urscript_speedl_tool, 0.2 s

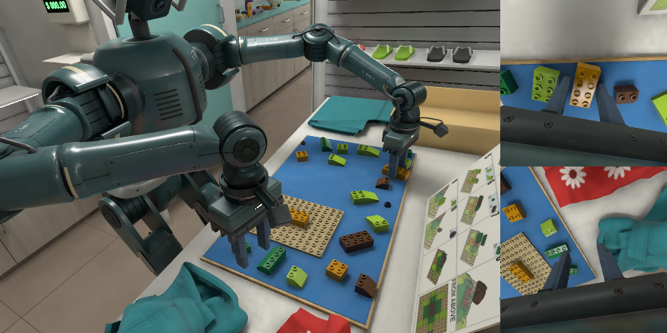R -31 400 374, 1 100 0, -70 0 -71, 41. L 359 510 743, 1 100 0, -71 0 -71, 40. Base. Camera 543, -5 53 85, 100 9 0

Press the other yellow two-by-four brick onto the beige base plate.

speedl(in_tool([0.000, 0.000, 0.000, 0.00, 0.00, 0.00]), a=5) # right
rq_move(161) # right
speedl(in_tool([-0.001, 0.001, 0.002, 0.00, 0.00, 0.00]), a=5) # left
rq_move(254) # left
set_base([0.000, 0.000, 0.00])
